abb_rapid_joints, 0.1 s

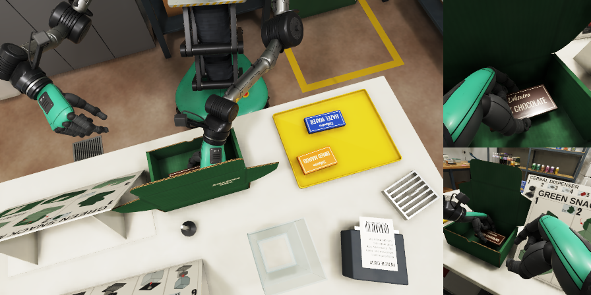R joints 56 42 -13 87 84 -75 3, 608 -229 1057, 3 58 -81, 90 34 27, 17, tips 15 24 124, 15 69 125, 7 43 74, -10 40 66, -21 39 59. L joints 65 7 -43 64 28 -59 64, 713 -30 902, 13 -54 -83, -97 -25 1, 35, tips 15 -12 124, 15 -79 126, 6 -45 62, -10 -43 56, -22 -41 51. Torso joints 218. Base. Camera 886 104 1635, -33 -7 -94, 1 100 -8
T_ROB_R: MoveAbsJ [55.7,41.7,-12.6,87.1,84.1,-75.2,3.0], vmax, fine, tool0;
T_ROB_R: g_MoveTo 16.9;
T_ROB_R: Set_thumb [14.9,24.4,124.5];
T_ROB_R: Set_index [15.3,69.3,125.2];
T_ROB_R: Set_middle [6.7,43.2,74.4];
T_ROB_R: Set_ring [-9.7,40.3,65.9];
T_ROB_R: Set_little [-20.8,39.5,59.3];
T_ROB_L: MoveAbsJ [65.3,6.7,-43.3,64.4,28.3,-58.7,63.8], vmax, fine, tool0;
T_ROB_L: g_MoveTo 35.3;
T_ROB_L: Set_thumb [15.0,-11.8,124.3];
T_ROB_L: Set_index [15.4,-79.3,125.6];
T_ROB_L: Set_middle [6.3,-44.8,62.5];
T_ROB_L: Set_ring [-10.1,-43.4,55.7];
T_ROB_L: Set_little [-21.8,-41.4,51.0];
Set_torso [218.3];
Set_base [0.0,0.0,0.0];

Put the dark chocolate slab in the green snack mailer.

T_ROB_R: g_MoveTo 17.3;
T_ROB_R: Set_thumb [14.7,24.1,124.5];
T_ROB_R: Set_index [15.1,69.6,125.3];
T_ROB_R: Set_middle [6.1,43.8,73.9];
T_ROB_R: Set_ring [-9.8,40.0,66.0];
T_ROB_R: Set_little [-21.3,39.5,59.3];
T_ROB_L: MoveAbsJ [64.2,6.5,-43.6,63.4,27.5,-56.8,63.9], vmax, fine, tool0;
T_ROB_L: g_MoveTo 20.3;
T_ROB_L: Set_thumb [16.0,-26.6,122.3];
T_ROB_L: Set_index [16.9,-64.1,123.3];
T_ROB_L: Set_middle [6.3,-44.8,62.4];
T_ROB_L: Set_ring [-10.2,-43.7,55.4];
T_ROB_L: Set_little [-21.1,-40.6,51.8];
